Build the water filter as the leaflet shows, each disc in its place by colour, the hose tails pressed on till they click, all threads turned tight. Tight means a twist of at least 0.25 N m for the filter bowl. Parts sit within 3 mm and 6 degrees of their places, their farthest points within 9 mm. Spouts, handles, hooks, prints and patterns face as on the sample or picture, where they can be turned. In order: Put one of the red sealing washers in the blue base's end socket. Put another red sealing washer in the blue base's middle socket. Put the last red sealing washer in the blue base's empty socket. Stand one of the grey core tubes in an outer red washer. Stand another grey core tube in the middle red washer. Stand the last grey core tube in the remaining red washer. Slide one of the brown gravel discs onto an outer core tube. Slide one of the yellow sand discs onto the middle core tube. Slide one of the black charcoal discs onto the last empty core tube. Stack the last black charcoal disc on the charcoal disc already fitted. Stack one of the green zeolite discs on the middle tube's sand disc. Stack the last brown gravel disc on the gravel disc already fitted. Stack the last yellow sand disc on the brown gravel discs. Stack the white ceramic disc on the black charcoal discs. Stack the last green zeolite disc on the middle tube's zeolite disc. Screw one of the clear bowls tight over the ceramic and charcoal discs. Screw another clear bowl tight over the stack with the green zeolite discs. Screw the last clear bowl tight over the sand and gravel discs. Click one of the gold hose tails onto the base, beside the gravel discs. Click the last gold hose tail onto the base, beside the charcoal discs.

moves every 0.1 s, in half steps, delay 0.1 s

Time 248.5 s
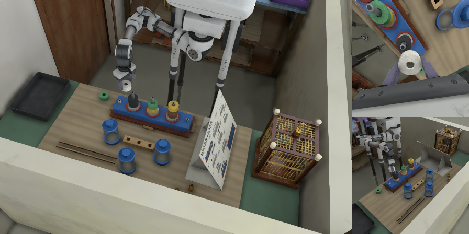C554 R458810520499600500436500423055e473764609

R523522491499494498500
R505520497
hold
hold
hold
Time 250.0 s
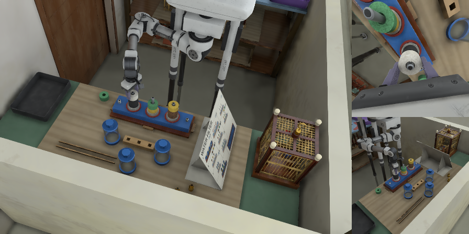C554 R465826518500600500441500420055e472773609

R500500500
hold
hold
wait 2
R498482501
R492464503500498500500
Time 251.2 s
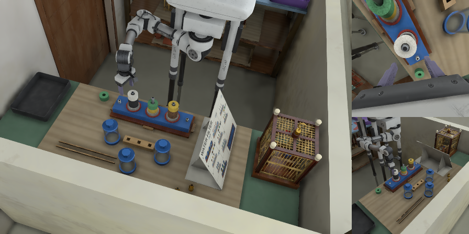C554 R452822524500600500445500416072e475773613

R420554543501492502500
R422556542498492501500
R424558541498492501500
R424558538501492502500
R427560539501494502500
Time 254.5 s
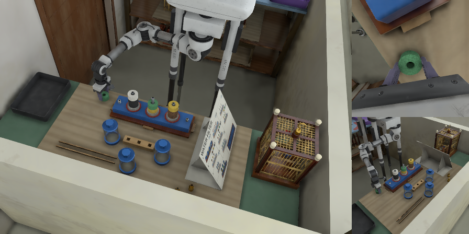C554 R419861542500600500456500410054e476792613

Re506536498
R498496501e505534497
R500480500e504518499
R500458500
R500430500
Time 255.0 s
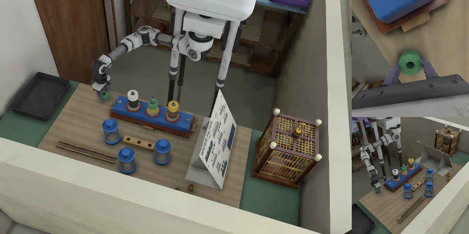C554 R419856542500600500456500410054e477797613

R503408500500498500500
R512396499
R522396497500496500500
R539404493
R558414489502496499500e508444519
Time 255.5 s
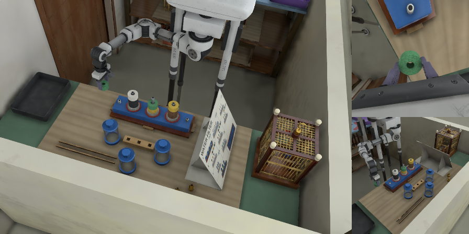C554 R422834542499600500458500409054e476787615

R579430487502496499500e513444522
R591446483500494497500
R598460480499494498500e514488520
R602472478499494498500e508516511
R602472471499494498500e503500500
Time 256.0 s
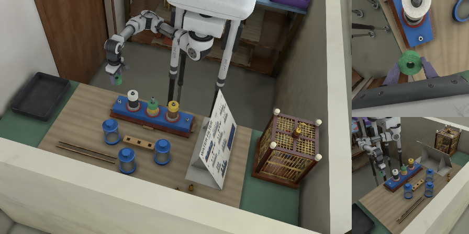C554 R446817537499600500462499407054e480777621

R599472463502494499500e499460498
R597470457502494499500e498420490
R595474451e492426479
R593474445499496498500e482450464
R590474440499494498500e473466451
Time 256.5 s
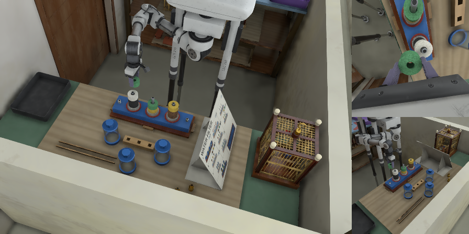C554 R468810528499600501466500406054e479765618

R586476438499494498500e469466438
R582484436499494498500
R572502443499494498500
R560522453
R534532472499498498500
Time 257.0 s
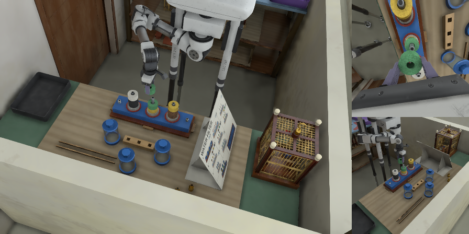C554 R491808511500600500471500404054e470757600

R514532488
R502520499
R500506500500498500500
hold
hold
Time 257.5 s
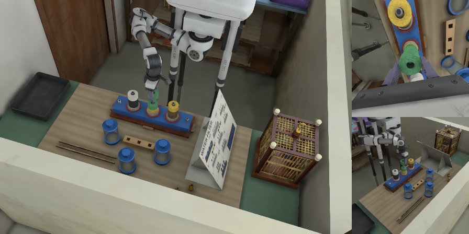C554 R493813510500600500472500404054e469759598

R498506501
R497512500
R497520500
R499528498
R500546500
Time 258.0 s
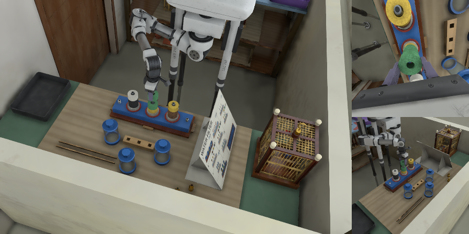C554 R492817510500600500472500404054e468761598

R500556500
R500546500
R502526499500500500518
hold
R500502500
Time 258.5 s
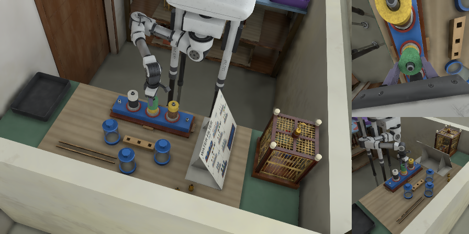C554 R492826510500600500472500404054e468765598

hold
hold
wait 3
R500478500
R497456495500500500492
R482436481498498501500
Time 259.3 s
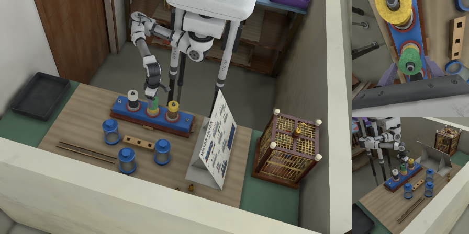C554 R492825510500600500472500404072e468764598

R467432462500496500500
R449450438500494500500
R438478419500494500500
R440498407500494500500
R449504402498494501500
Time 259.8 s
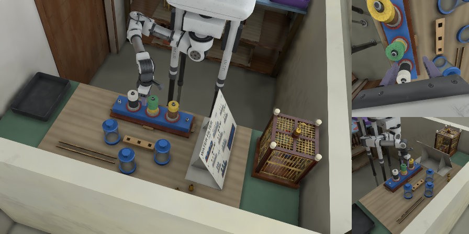C554 R481812495501600500476501403064e464759583

R459506395498494501500
R465508393498494501500
R470508390498494501500
R474508389498494501500
R478508388498494501500
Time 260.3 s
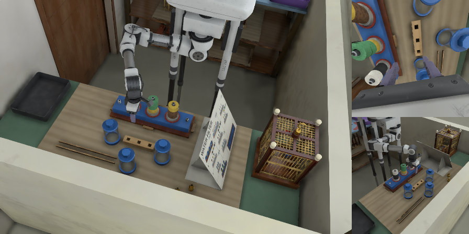C554 R472813471501600500481501402064e462760562

R478508388500494503500
R478508388500494503500
R481510389498494501500
R482514398498494501500
R484520414498496501500
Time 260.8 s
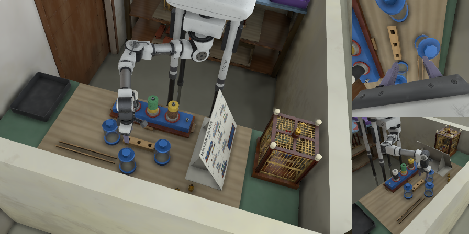C554 R467815439501600501487501401064e470763528

R490528444498496501500
R495530472
R496520491
hold
hold
